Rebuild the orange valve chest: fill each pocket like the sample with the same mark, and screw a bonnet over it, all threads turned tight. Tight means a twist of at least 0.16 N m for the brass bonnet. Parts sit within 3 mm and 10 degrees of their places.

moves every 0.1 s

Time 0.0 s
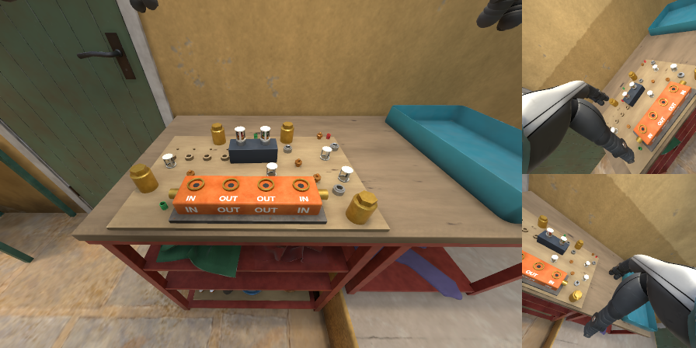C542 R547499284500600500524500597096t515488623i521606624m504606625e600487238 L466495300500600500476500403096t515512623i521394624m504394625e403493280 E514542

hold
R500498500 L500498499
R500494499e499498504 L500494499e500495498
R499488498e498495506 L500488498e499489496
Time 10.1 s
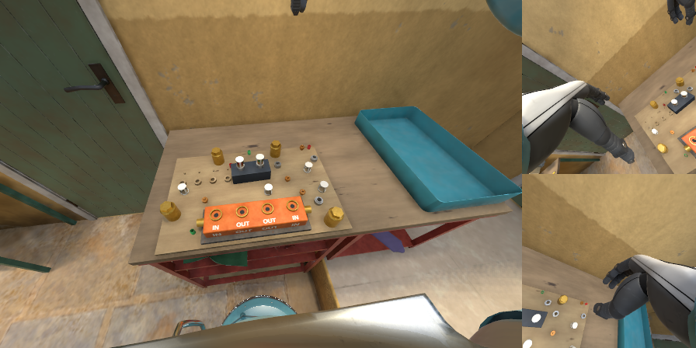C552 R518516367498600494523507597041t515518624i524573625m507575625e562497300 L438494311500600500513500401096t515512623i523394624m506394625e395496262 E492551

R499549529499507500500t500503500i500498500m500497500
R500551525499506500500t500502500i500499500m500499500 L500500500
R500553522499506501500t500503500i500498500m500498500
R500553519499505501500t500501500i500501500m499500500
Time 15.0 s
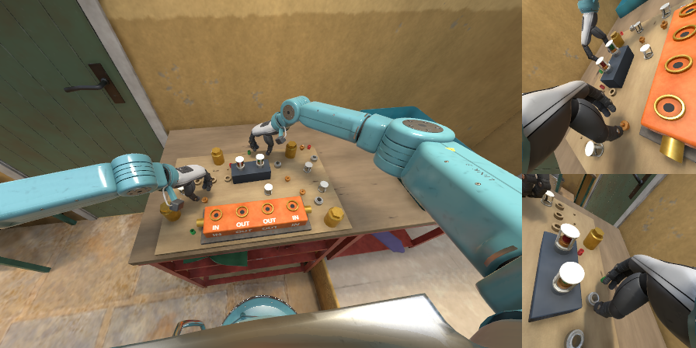C552 R501618373500600500415500553038t515521625i524573625m506574625e569556309 L454617324500600500455500411029t515475624i524431625m507431625e382555263 E492551

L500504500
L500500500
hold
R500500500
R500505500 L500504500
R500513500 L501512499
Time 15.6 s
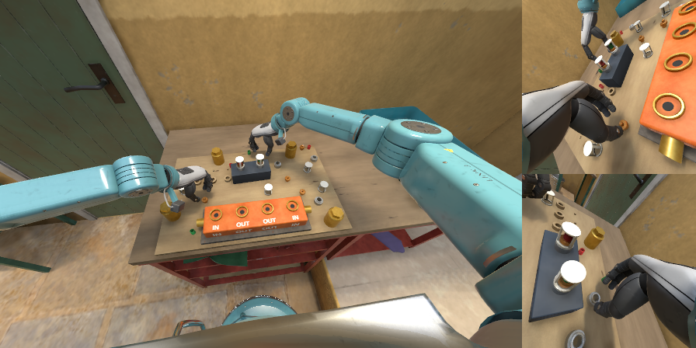C552 R501618373500600500415500553038t515521625i524573625m506574625e569557309 L454618324499600500455500411029t515475624i524431625m507431625e382556263 E492551

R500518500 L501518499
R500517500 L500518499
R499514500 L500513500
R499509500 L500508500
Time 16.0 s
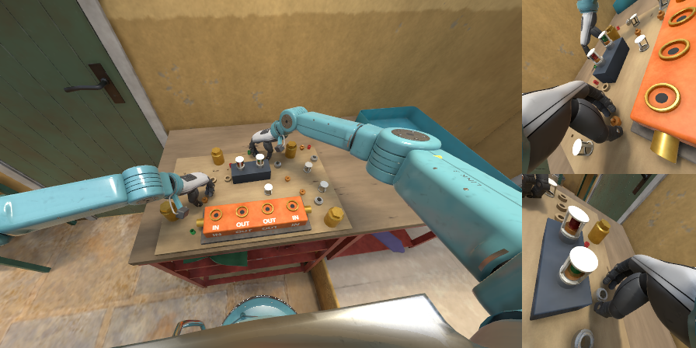C552 R501625373500600500415500553038t515521625i524573625m506574625e567561308 L454625323499600500455500411029t515475624i524431625m507431625e383559263 E492551

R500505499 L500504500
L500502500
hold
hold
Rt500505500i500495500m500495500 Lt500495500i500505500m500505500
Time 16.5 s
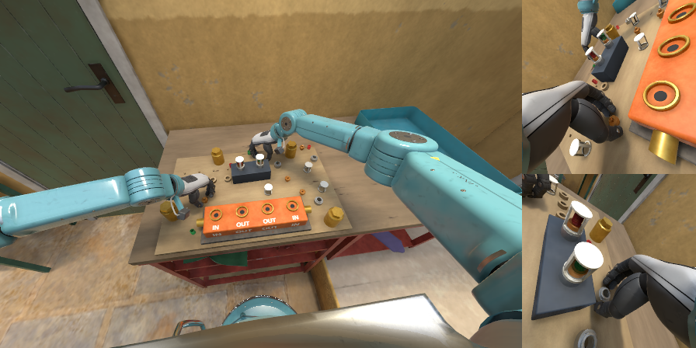C552 R501627373500600500415500553038t515521625i524573625m506574625e566561308 L454626323500600500455500411029t515475624i524431625m507431625e383560263 E492551

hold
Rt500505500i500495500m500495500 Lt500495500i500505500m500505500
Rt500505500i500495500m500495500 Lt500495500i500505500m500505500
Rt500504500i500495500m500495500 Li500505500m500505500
